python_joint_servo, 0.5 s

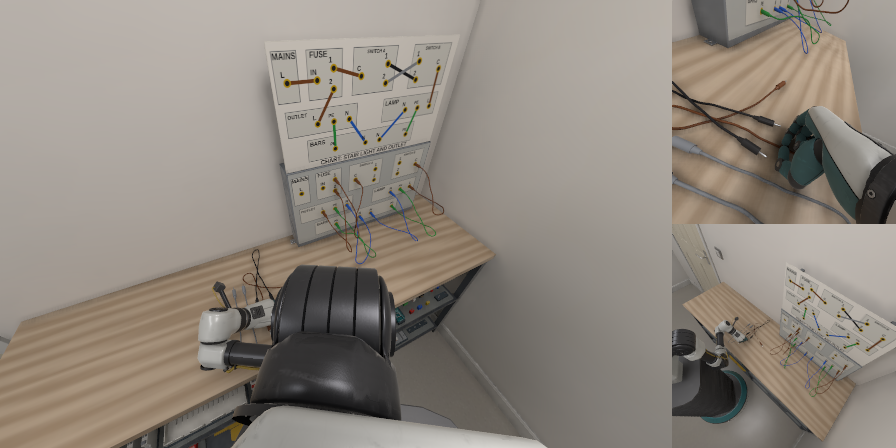R joints -3 10 87 -25 -107 149, 276 -418 1, 16 -26 -95, -84 -54 1, 0, tips 18 38 105, 19 54 107, 7 44 66, -10 42 59, -22 41 53. Torso joints 462. Base. Head -84 43. Camera -2 -87 750, 8 -73 -68, -99 -10 0
arm.servo_j([-0.053, 0.171, 1.525, -0.432, -1.871, 2.601])
arm.gripper.move(0.000)
arm.move_thumb(0.018, 0.038, 0.105)
arm.move_index(0.019, 0.054, 0.107)
arm.move_middle(0.007, 0.044, 0.066)
arm.move_ring(-0.010, 0.042, 0.059)
arm.move_little(-0.022, 0.041, 0.053)
torso.move(0.462)
base.move(0.000, 0.000, 0.000)
head.move(-1.466, 0.744)

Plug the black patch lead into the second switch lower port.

arm.servo_j([-0.054, 0.171, 1.525, -0.432, -1.870, 2.602])
arm.gripper.move(0.012)
arm.move_thumb(0.017, 0.028, 0.107)
arm.move_index(0.017, 0.065, 0.108)
arm.move_middle(0.006, 0.043, 0.074)
arm.move_ring(-0.010, 0.040, 0.066)
arm.move_little(-0.021, 0.039, 0.059)
